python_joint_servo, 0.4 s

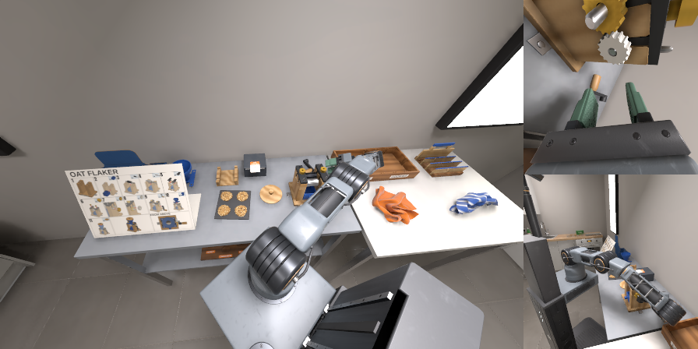R joints 91 77 39 49 104 -43, 185 -539 113, 75 48 -46, 36 28 89, 46. Torso joints 577. Base. Head -44 49. Camera -4 112 742, 47 -46 -76, -70 -72 0
arm.servo_j([1.595, 1.346, 0.686, 0.861, 1.818, -0.746])
arm.gripper.move(0.046)
torso.move(0.577)
base.move(0.000, 0.000, 0.000)
head.move(-0.774, 0.859)

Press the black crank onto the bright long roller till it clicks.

arm.servo_j([1.495, 1.240, 0.767, 0.664, 1.605, -0.885])
